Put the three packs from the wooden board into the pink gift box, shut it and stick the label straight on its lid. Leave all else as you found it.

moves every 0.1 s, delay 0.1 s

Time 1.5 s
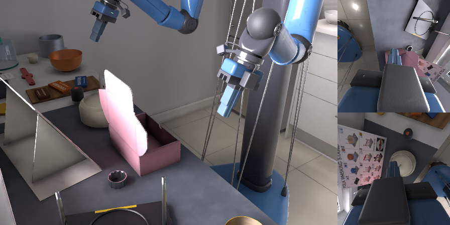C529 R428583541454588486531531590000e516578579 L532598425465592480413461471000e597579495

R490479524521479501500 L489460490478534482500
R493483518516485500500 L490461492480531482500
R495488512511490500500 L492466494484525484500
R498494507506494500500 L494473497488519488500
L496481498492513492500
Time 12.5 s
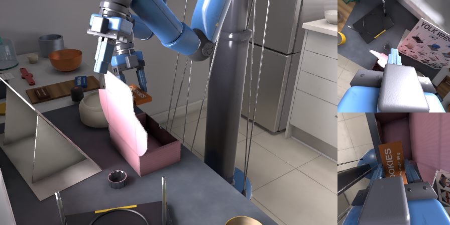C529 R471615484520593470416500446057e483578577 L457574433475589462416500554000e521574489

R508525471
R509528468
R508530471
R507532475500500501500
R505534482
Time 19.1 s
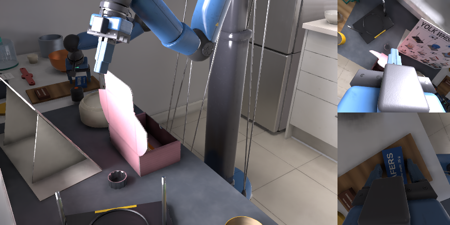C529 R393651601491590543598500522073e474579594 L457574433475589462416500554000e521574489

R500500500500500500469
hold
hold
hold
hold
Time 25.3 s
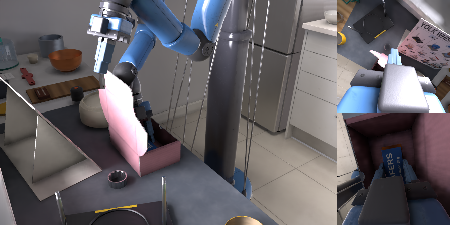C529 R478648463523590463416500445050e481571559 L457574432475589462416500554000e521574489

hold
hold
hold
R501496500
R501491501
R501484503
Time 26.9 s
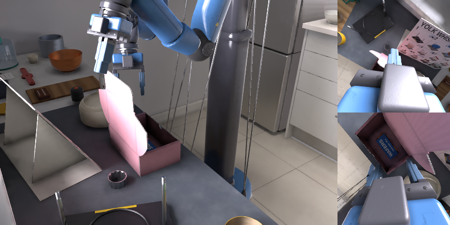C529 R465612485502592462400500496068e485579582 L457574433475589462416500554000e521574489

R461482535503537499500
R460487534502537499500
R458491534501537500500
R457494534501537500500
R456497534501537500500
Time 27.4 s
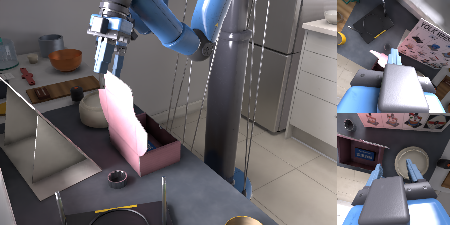C529 R444603504480594472421501561068e485580587 L457574432475589462416500554000e521574489

R455500533501538501500
R454504533500538502500
R453507534500537502500
R452509535500537503500
R451511534501537503500
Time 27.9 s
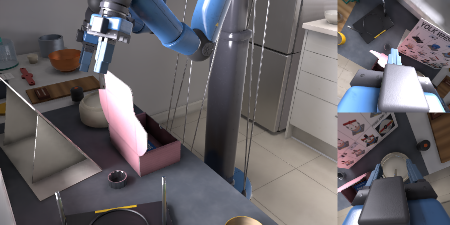C529 R419604522466594492480501598068e482579587 L457574432475589462416500554000e521574489

R450514534501536503500
R450517534501535504500
R450520534502534505500
R451522534503532505500
R452523534503530504500
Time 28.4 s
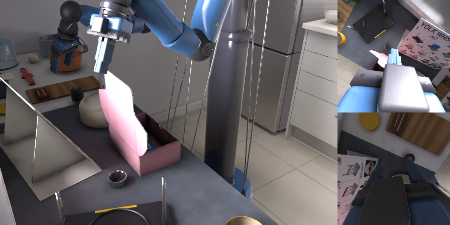C529 R392612540464591518545500589068e471577581 L457574433475589462416500554000e521574489

R455523532502527503500
R458523529502523503500
R465520525502517503500
R473517520502512502500
R481512515501508501500
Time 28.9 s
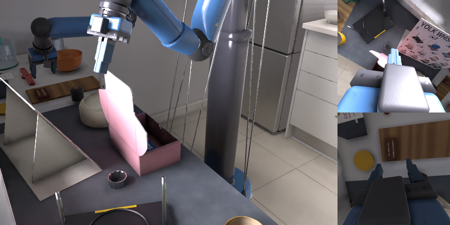C529 R368625556472588538581500559068e453570576 L457574433475589462416500554000e521574489

R488507510501505501500
R495503505
hold
hold
R500500500
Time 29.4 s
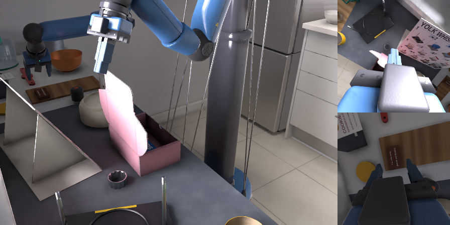C529 R363628561475587542586500551068e447566575 L457574433475589462416500554000e521574489

hold
R500502500 L500502500
R500508500e501509501 L500508500e500508500
R500514500e501517501 L500514500e499516500
R500515500e501518501 L500515500e499517499
R500510500e501511500 L500509500e500511500
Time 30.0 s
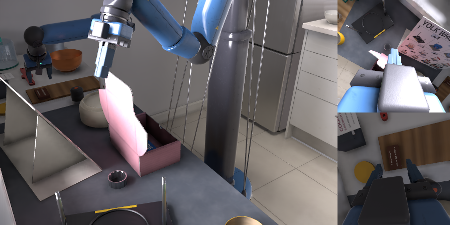C529 R363632561475587542586500552068e447570575 L457577433475589462416500554000e521578489

hold
hold
hold
hold
hold
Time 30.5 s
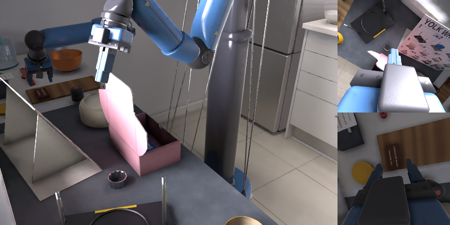C529 R363635561475587542586500552068e447572575 L457580433475589462416500554000e521580489

R499503502
R497508504
R496514507 L500500500
R495519511499499500500
R494522512
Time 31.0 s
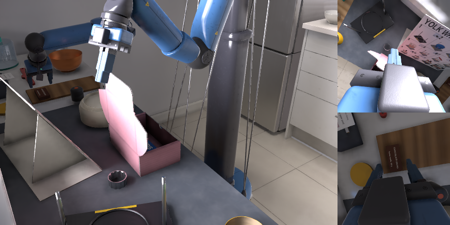C529 R362638563475587542586500552068e446572575 L457580432475589462416500554000e521580489

R494522511
R495518509
R496514507
R497509504
R498505503
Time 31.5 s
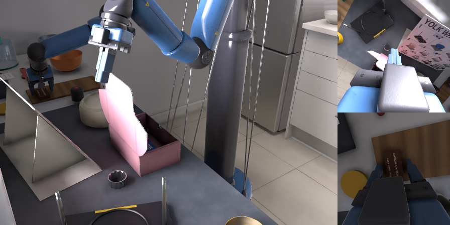C529 R358649568475588541585500552068e441569576 L457580432475589462416500554000e521580489

hold
hold
R500500500500499500469
hold
hold
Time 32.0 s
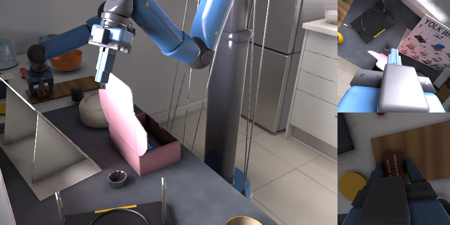C529 R358651569474588541585500553068e440569576 L457580433475589462416500554000e521580489

hold
hold
hold
hold
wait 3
R501496500
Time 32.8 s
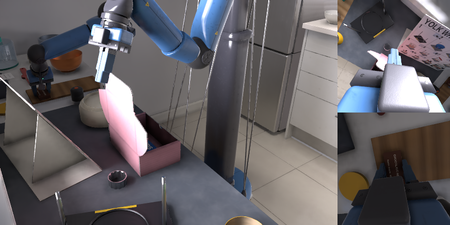C529 R358651569474588541585500553047e440569576 L457580432475589462416500554000e521580489

R502492499
R504486496500496499500
R507481492499491498500
R512476488498486497500
R516473484498480496500
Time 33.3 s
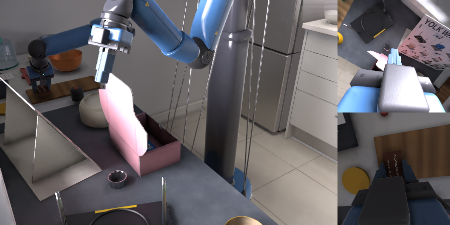C529 R360645567473588538581500559047e446572578 L457580432475589462416500554000e521580489

R519472480498474495500
R521474478498469495500
R522477477499466494500
R523480476500464494500
R523482477501464495500
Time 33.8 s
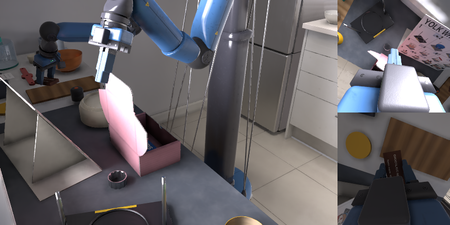C529 R370631556466592519541496591047e461580583 L457580432475589462416500554000e521580489

R523483479501464496500
R522484479501463497500
R523484480501463499500
R523484481502463500500
R524483481502463500500
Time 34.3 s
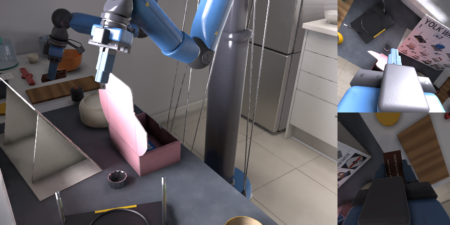C529 R383621545466594497473493596047e470584587 L457580432475589462416500554000e521580489

R524483481501464501500
R524484483501464502500
R524484483500464503500
R525483483499464504500
R526483483498464504500
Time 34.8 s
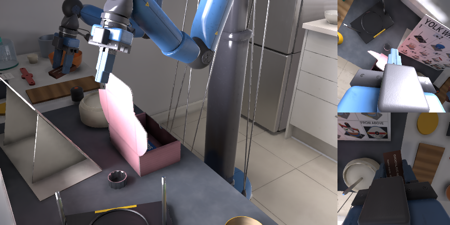C529 R397612535472593477418489556047e476585589 L457580432475589462416500554000e521580489

R526483484498464504500
R527483484496464504500
R528482484495464504500
R529482485495466504500
R529482485494469504500
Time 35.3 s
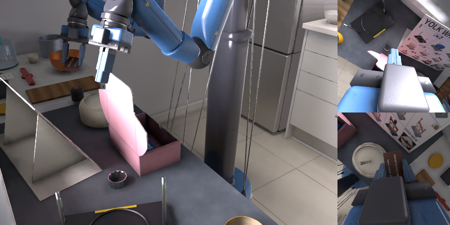C529 R412602526488589457402482491047e479586591 L457580432475589462416500554000e521580489

R526485486494474502500
R522488489496479501500
R516491492497485501500
R511494494498491501500
R505497497499496500500
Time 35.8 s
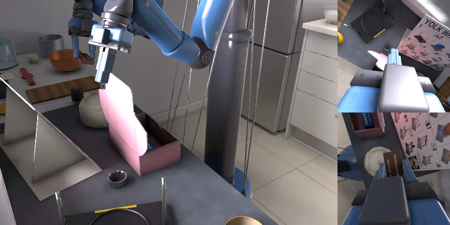C529 R425595519506585447417475451047e478586590 L457580432475589462416500554000e521580489

hold
hold
hold
R501498500 L500498500
R501493500e501493501 L500492500e500493500
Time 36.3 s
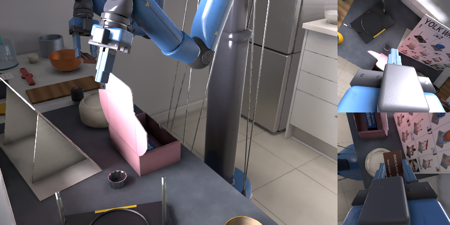C529 R426594519507584447419474448047e478585590 L457580433475589462416500554000e521580489

R500487500e501486501 L500487500e501487501
R500487501e501486501 L501488500e501487501
Re501494501 L501494501e501494501
hold
hold
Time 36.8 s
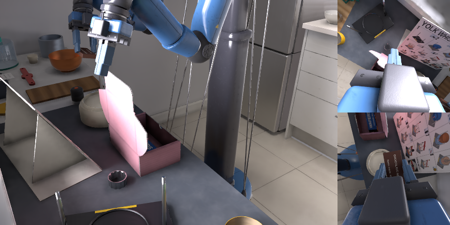C529 R426590519507584447418474448047e478581590 L457575433475589462416500554000e521576489

hold
hold
hold
B498503500
B493508500
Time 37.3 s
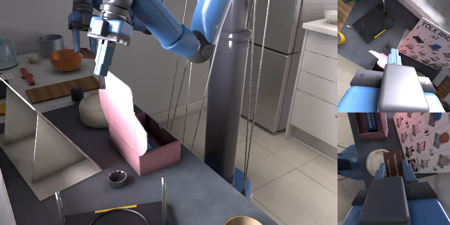C529 R426590519507584447418474448047e478581590 L457575433475589462416500554000e521576489

B488515500
B484521500
B480526500
B476530500
B473534500
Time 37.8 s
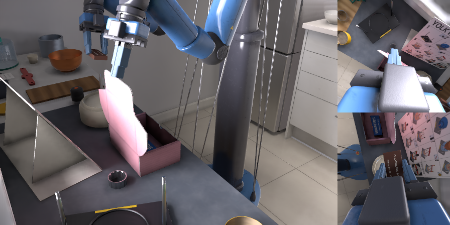C529 R439590514508584447418475448047e489581586 L470575428475589462416500554000e532576485

R501499500 B471536500
B470538500
B470538500
B470538500
B471536500
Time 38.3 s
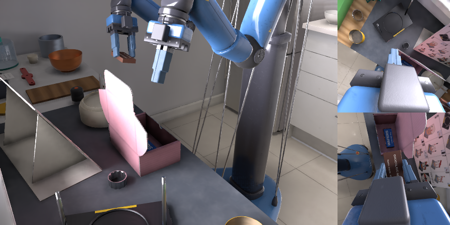C529 R464589506507584447418474448047e513581578 L495575420475589462416500554000e556576477

L500500500 B474533500
B477529500
B480525500
B484520500
B489514500
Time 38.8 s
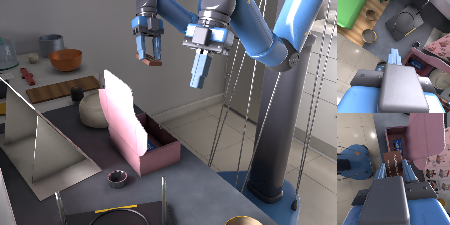C529 R484589499507584447419474448047e534581571 L515575413475589462416500554000e577576470

B494507500
hold
hold
hold
hold
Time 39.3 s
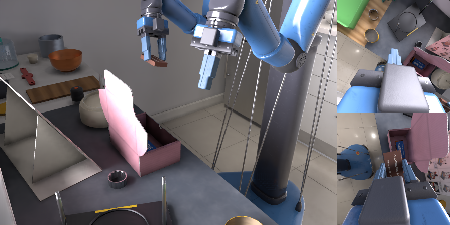C529 R487590498507584447418474448047e539581569 L518575412475589462416500554000e582576468

hold
hold
R498503498501500499500
R492509496501500497500
R485516493502500495500
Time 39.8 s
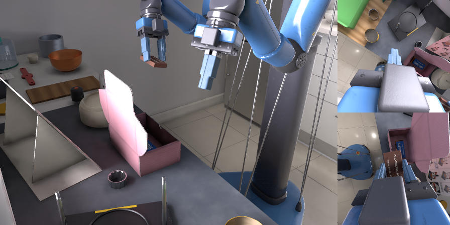C529 R487591497509585448418476448047e538581569 L519575412475589462416500554000e582576468

R480522490504500494500
R477527486506500493500
R475530484506500492500
R477528485505500492500
R481524488504500494500
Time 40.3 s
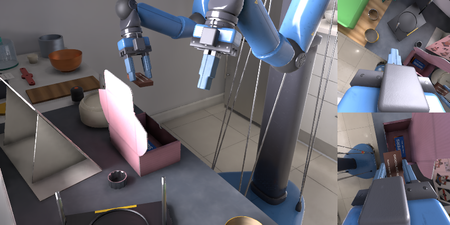C529 R475605490521587455416493446047e527577561 L518575412475589462416500554000e582576468

R487517492503500496500
R493511495502500498500
R497505497
R499500499501500500500
hold
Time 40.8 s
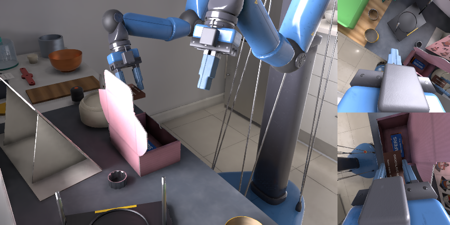C529 R470612486526587459416500446047e519573556 L518575412475589462416500554000e582576468

hold
R502504496
R504509490
R506515483
R508520476499501500500
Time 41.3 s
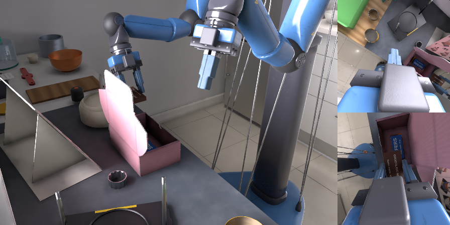C529 R471615483526588460416500446047e519573554 L518575412475589462416500554000e582576468

R510525470
R511529467
R511531469
R509533475
R506532483
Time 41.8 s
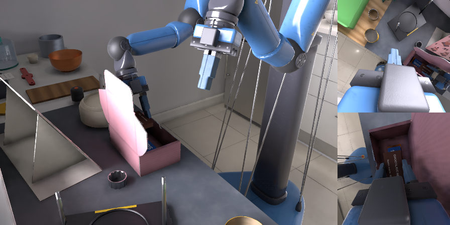C529 R476631467526587459416500446047e518570547 L518575412475589462416500554000e582576468

R504530489
R503524495
R501517498
R500511500
R500505500500500500512
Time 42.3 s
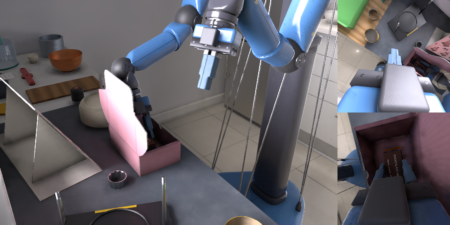C529 R478644463526587459416500446047e516567541 L518575412475589462416500554000e582576468

hold
hold
R500500501
hold
hold
hold
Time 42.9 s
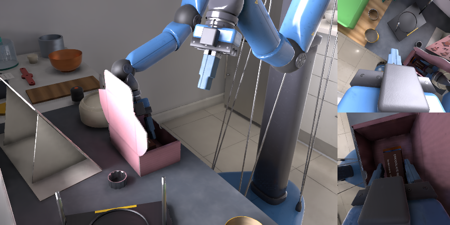C529 R478645463526587459416500446059e515566541 L518575412475589462416500554000e582576468

R501495500 L496500502500503500533
R501490501 L492500504501506499500
R499482503 L488501506501510499500
R497475506500500500474 L484502508501515499500
R494467511 L480502510502520498500
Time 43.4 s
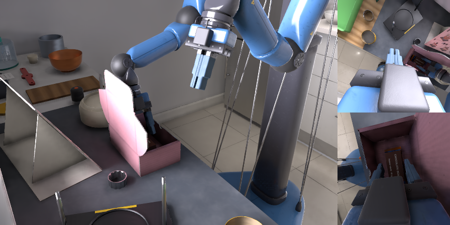C529 R478639464526587459416500446059e517568543 L514576414472590466423500564011e581575468

R490459517499500499500 L477502512502523498500
R484456523 L476502513502526498500
R478455528499499499500 L477502514502527498500
R471458531 L478502514501527498500
R464463531 L478502515501527499500
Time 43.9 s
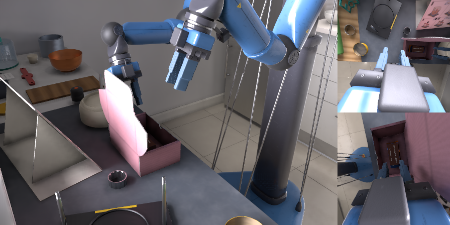C529 R469616476527587458416499446033e517571550 L501577420464592485461500592033e576572465

R460470527501500500500 L479502515501527499500
R458477521502500501500 L480502514500528499500
R461486515 L480502514500527500500
R466492510502499500500 L480501514500527501500
R475497505 L481502515500527501500
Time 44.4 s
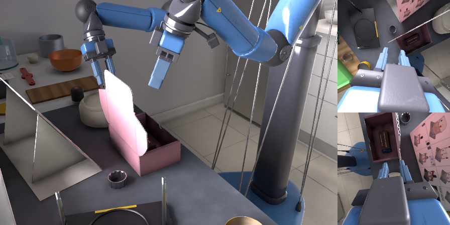C529 R447604488526587459416500446033e503563550 L489579428463593505513500599033e569568461

R483500501501500501500 L482502515501527502500
L482502516501527502500
R498499500 L482502516501527502500
L481503516502526503500
L481504515502524503500
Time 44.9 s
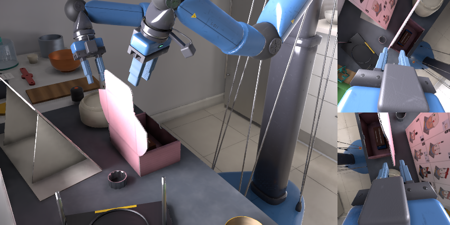C529 R441604488526588461416500445033e496558549 L479580437468591525561500579033e561562459

L483504514502521502500
L486504512502517502500
L490503508501511502500
L493502505501507501500
hold
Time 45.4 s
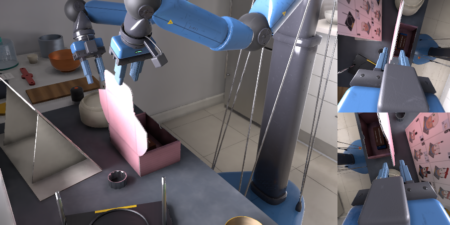C529 R441604488526588461416500446033e496558549 L471583443475589537583500556033e553556457

L500500501
hold
L500500500
R500500500500500500493 L500500500500500500493
R501503499 L499503501
R502506498 L498507503500500500486
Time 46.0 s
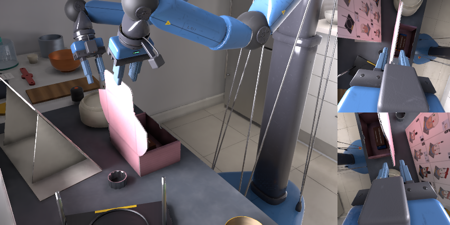C529 R441604488526588461416500446033e496558549 L470583444475589538584500554033e552555457

R504511496500501500500 L497512506500501500500
R505515494500501501492 L495516508
R507519493 L495517508
R507520492 L496516507
R506518492500501500500 L497512505
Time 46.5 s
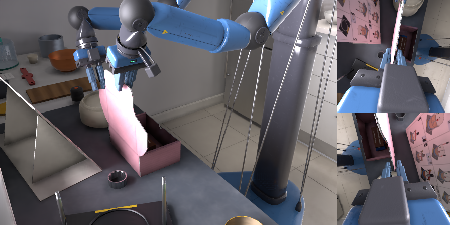C529 R443611486525588461416500446019e498559548 L468590447476589539585500553019e552556458

R504514494 L498507503
R503510496 L499503502
R502505497500500500481 L500501501500500500481
R501502498
hold
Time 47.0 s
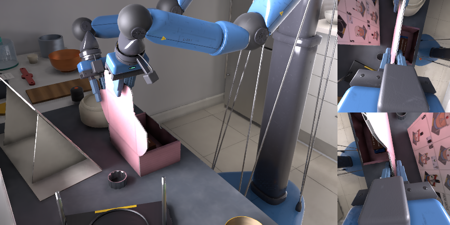C529 R446618482525588460415500447019e499559547 L467594448476589539585500553019e552556460

hold
hold
hold
hold
hold
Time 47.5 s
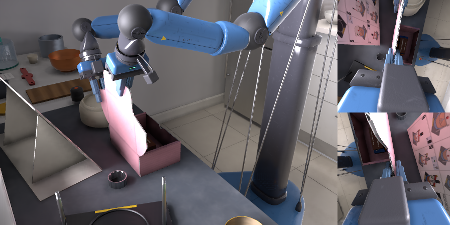C529 R446618482525588460415500447009e499559546 L467594448476589539585500553007e552556460

L500499500499500501500
L501500500498500503500
L502500501496500506500
L505501503493500512500
L506501504490500516500
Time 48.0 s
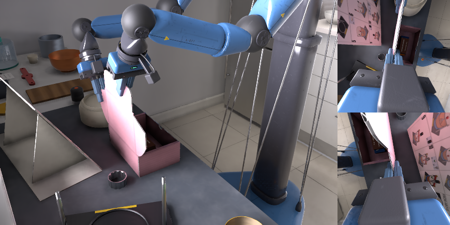C529 R445618482525588460415500447007e499559546 L467594448472589536584505553007e554559461

L507502504488500519500
L507504504487500521500
R500500501500500500500 L507505505487500521500
L507506505487500521500
L506507504487500520500
